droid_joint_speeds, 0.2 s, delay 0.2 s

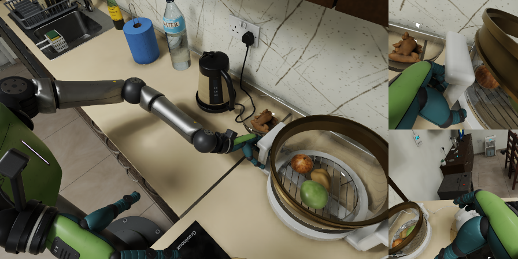R joints 124 60 -84 133 67 -97 143, 479 -213 423, 67 41 -62, 53 -85 0, 96, tips 15 -12 123, 21 106 124, 4 106 125, -13 107 122, -28 104 102. L joints 64 23 -76 74 10 -55 142, 771 75 64, 62 -54 -57, -63 -77 5, 48, tips 15 -15 124, 22 -78 126, 4 -78 125, -13 -80 121, -28 -80 109. Camera 579 -335 815, -4 60 -80, 99 -8 -11

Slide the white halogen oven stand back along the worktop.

[0.00, 0.00, 0.00, 0.00, 0.00, 0.00, 0.00, 0.00, 0.000, 0.000, 0.000, 0.000, 0.000, 0.000, 0.000, 0.000, 0.000, 0.000, 0.000, 0.000, 0.000, 0.000, 0.000, -0.04, 0.26, 0.00, 0.45, 0.00, -0.18, 0.06, 0.50, 0.000, 0.000, 0.000, 0.000, 0.000, 0.000, 0.000, 0.000, 0.000, 0.000, 0.000, 0.000, 0.000, 0.000, 0.000]
